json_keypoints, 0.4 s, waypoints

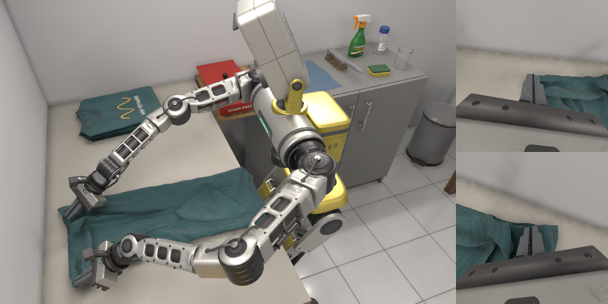R 743 -54 805, 74 19 -64, 49 -81 32, 4. L 691 217 842, 81 -7 -59, -9 -100 0, 2. Base. Camera 423 779 1748, -18 -71 -68, -97 25 -1
{"right": {"points": [653.9, -76.7, 882.4, 736.8, -43.9, 801.2, 748.5, -63.4, 808.8]}, "left": {"points": [594.3, 225.8, 912.8, 690.0, 206.1, 842.3, 692.1, 227.8, 842.3]}, "base": [0.0, 0.0, 0.000]}

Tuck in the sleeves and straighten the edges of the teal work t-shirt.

{"right": {"points": [653.4, -77.4, 880.6, 737.3, -46.3, 800.1, 747.0, -62.6, 806.4]}, "left": {"points": [593.6, 226.4, 911.6, 690.0, 205.3, 842.2, 692.2, 228.7, 842.2]}, "base": [-0.6, 0.0, 0.000]}
